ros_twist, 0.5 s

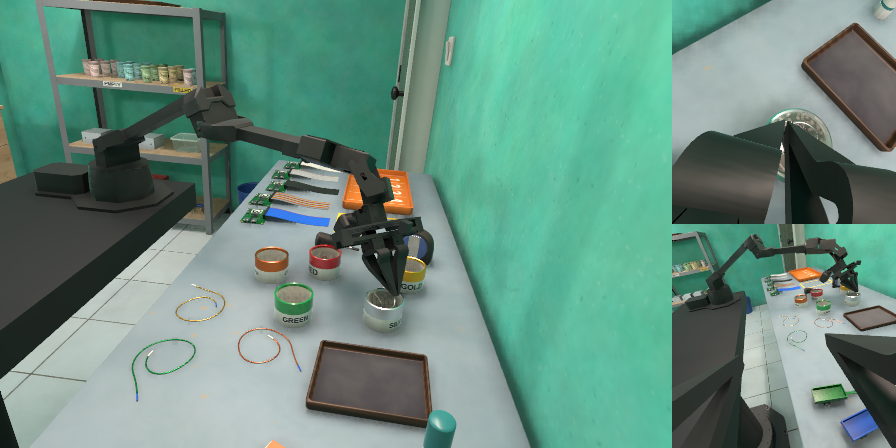R 307 -283 221, 14 95 -29, 99 -12 9, 66. L 681 155 59, 33 -49 -81, -83 -56 0, 2. Camera 624 -410 407, -6 91 -40, 99 10 7

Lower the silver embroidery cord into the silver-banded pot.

right_twist: {linear: {x: 0.000, y: 0.000, z: 0.000}, angular: {x: 0.00, y: 0.00, z: 0.00}}
right_gripper: {position: 0.066}
left_twist: {linear: {x: -0.014, y: -0.017, z: -0.042}, angular: {x: 0.12, y: 0.08, z: 0.00}}
left_gripper: {position: 0.001}
